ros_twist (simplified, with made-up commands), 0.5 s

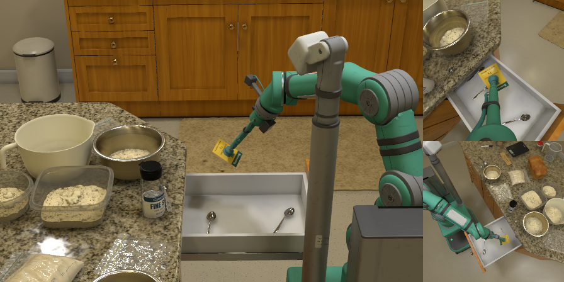R 493 342 213, 32 48 -82, 79 -61 -4, 0. Camera -1239 368 1262, 86 1 -50, 0 -100 -1

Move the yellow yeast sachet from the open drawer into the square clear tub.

twist: {linear: {x: -0.039, y: 0.081, z: 0.166}, angular: {x: -0.03, y: -0.02, z: 0.10}}
gripper: {position: 0.000}
